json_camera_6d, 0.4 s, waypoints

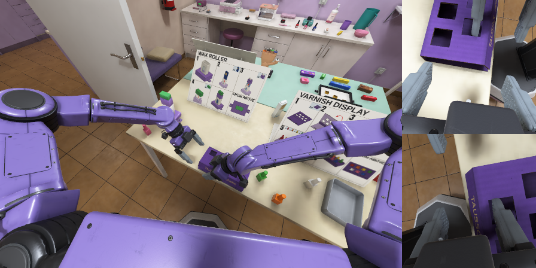R 39 157 609, -48 35 80, 49 -65 58, 60. L -26 82 637, 56 70 44, -49 71 -50, 94. Base. Head 7 55. Camera 1438, 0 -58 -82
{"right": {"position": [0.039, 0.157, 0.609], "rotation": [-0.726, -0.674, -0.135, 0.493, -0.648, 0.580], "gripper": 0.060}, "left": {"position": [-0.026, 0.082, 0.637], "rotation": [0.666, -0.068, -0.743, -0.487, 0.714, -0.502], "gripper": 0.094}, "base": [0.000, 0.000, 0.000], "head": [0.118, 0.955]}

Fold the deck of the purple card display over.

{"right": {"position": [0.038, 0.163, 0.616], "rotation": [-0.738, -0.657, -0.151, 0.495, -0.680, 0.541], "gripper": 0.060}, "left": {"position": [-0.026, 0.082, 0.637], "rotation": [0.668, -0.063, -0.741, -0.488, 0.714, -0.502], "gripper": 0.094}, "base": [0.000, 0.000, 0.000], "head": [0.118, 0.955]}
